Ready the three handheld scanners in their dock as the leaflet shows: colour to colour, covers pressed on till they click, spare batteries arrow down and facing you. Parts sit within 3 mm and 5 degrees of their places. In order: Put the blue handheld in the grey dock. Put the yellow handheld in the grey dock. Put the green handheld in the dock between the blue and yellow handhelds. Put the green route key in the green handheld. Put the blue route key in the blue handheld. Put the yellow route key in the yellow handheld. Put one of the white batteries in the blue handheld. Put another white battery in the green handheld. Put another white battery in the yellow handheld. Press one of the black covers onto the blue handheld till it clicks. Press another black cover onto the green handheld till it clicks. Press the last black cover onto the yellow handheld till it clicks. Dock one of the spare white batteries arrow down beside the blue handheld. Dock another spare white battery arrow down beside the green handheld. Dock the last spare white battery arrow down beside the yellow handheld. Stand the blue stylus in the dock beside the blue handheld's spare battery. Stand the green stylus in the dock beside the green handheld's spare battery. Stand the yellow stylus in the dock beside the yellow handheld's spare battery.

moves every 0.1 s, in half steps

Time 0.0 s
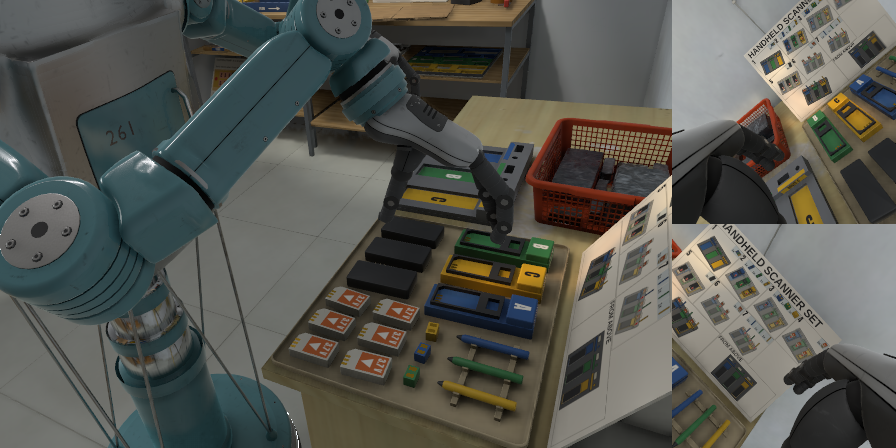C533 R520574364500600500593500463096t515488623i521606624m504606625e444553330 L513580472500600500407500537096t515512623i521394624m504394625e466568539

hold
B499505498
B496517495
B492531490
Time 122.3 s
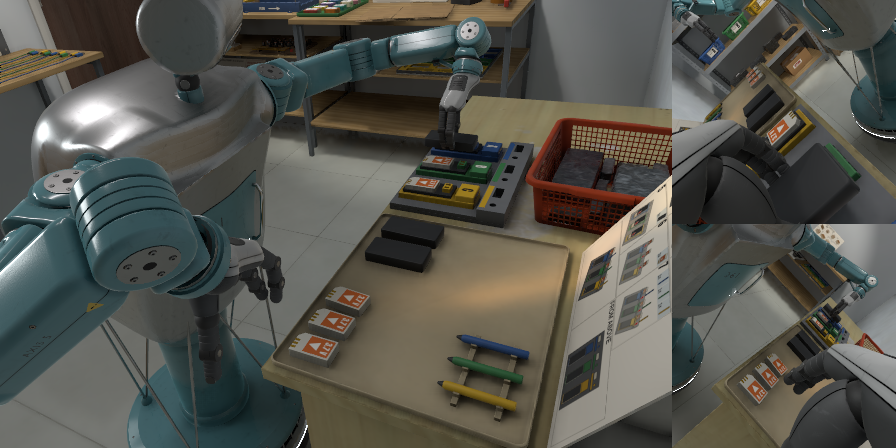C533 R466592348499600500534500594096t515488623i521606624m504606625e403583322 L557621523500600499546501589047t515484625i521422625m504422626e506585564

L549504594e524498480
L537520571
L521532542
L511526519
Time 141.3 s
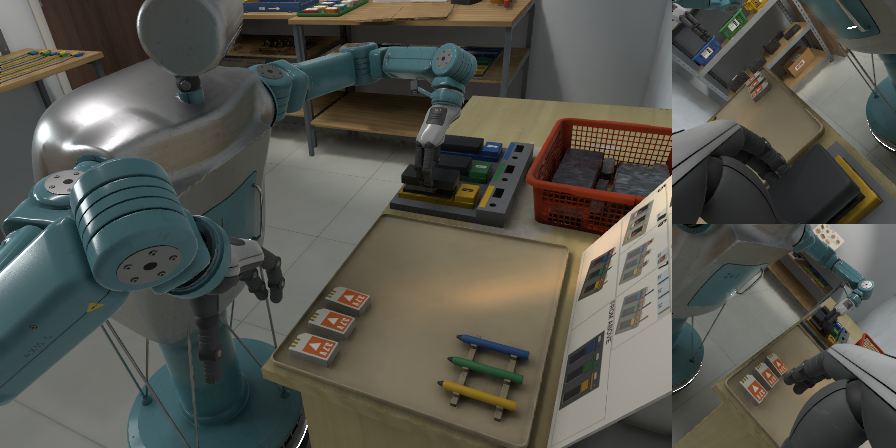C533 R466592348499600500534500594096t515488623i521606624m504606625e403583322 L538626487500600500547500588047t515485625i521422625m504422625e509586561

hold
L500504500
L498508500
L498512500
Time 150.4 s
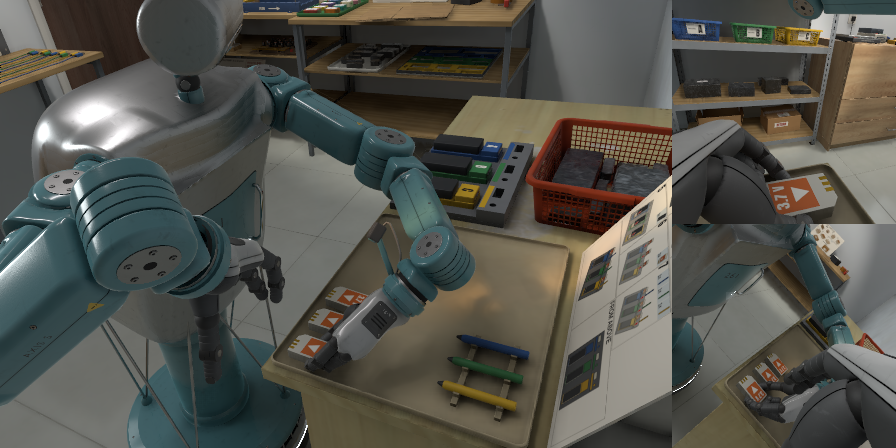C533 R466592348499600500534500594096t515488623i521606624m504606625e403583322 L481638382437571532545500589019t515476624i516427625m506456569e513600457

L502450504498500500500
L516436523496500496500m500500497
L535436545495500490500t501493499i501507499m500500497e548460554
L551454566491500483500t501492499i501508499m500500497e558462577
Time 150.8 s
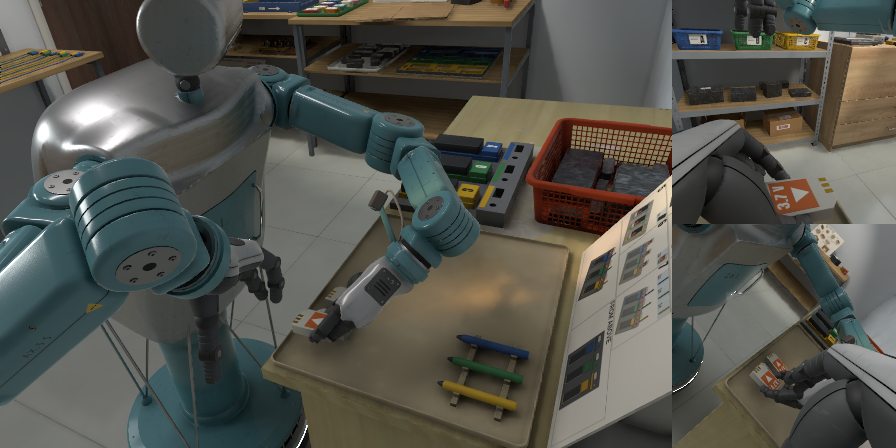C533 R466592348499600500534500594096t515488623i521606624m504606625e403583322 L484628385439573531545500589019t515476624i515427625m506456566e520594463

L560472579488500479500t501490498i501510498m500499498e557472592
L566482585488500479500t501488498i501512498m500499498e549478600
L566482587488500477500t501487497i502513497e539478601
L564484587488500477500t501485496i502514497e531480601
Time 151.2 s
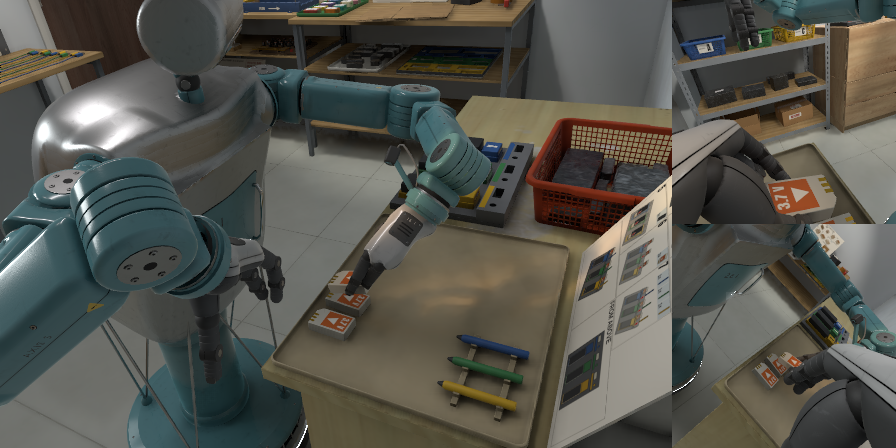C533 R466592348500600500534500594096t515488623i521606624m504606625e403583322 L499622404453586522545501589019t515476624i515428625m506455563e530589485

L566484587488500477500e521482598
L566484587488500477500e513482597
L564484587488500477500e507484597
L566486585488500477500e499488594
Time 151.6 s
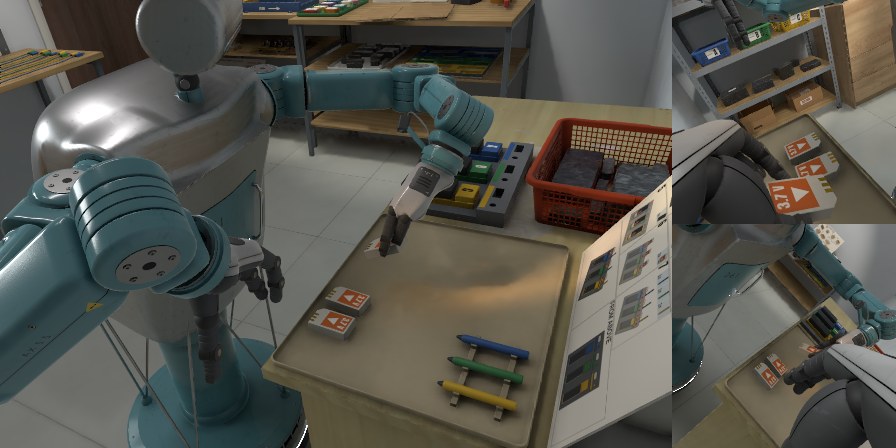C533 R466592348499600500534500594096t515488623i521606624m504606625e403583322 L513619422469594513544502590019t515476624i515428625m506455563e534585506

L566484585490500477500e493488592
L564484587490500475500e488490587
L564486587488500475500e482494587
L564486587488500477500e474494586
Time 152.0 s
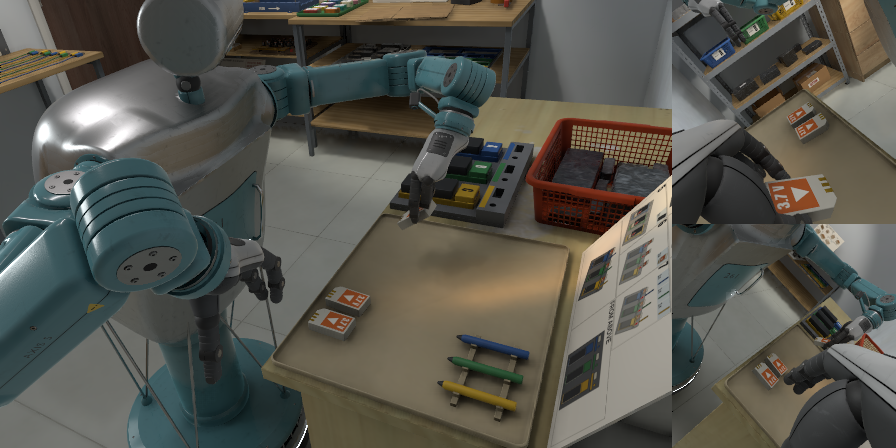C533 R466592348499600500534500594096t515488623i521606624m504606625e403583322 L528616440487599504544503590019t515476624i515428625m506455563e531583526

L564488587488500477500e470496580
L564492587488500477500e466498578
L566496587488500477500e465500572
L566494587488500477500e461500567
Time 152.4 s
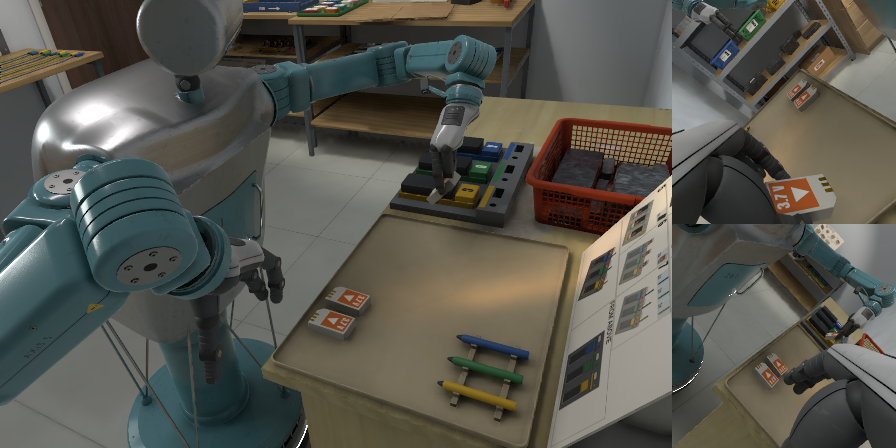C533 R466592348499600500534500594096t515488623i521606624m504606625e403583322 L542614459504600494545504589019t515476624i515428625m506455563e524583543

L564496587490498475500e459500561
L564500587490498475500e458500557
L566500585488500477500e460500549
L566500585488500477500
